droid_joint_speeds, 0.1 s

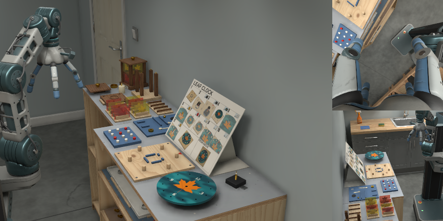R joints 91 -52 -12 77 0 115 -129, 231 -305 343, 0 0 -100, 0 100 0, 160, tips 0 -93 158, 93 0 158, 0 93 158, -93 0 158. Torso joints 585. Base. Camera -1373 -280 871, 89 -26 -38, -28 -96 0

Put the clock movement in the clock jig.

[0.01, 0.00, 0.00, 0.00, 0.01, 0.00, -0.02, 0.00, 0.000, 0.000, 0.000, 0.000, 0.000, 0.000, 0.000, 0.000, 0.000, 0.000, 0.000, 0.000, 0.000, 0.142, -0.004, -0.63]
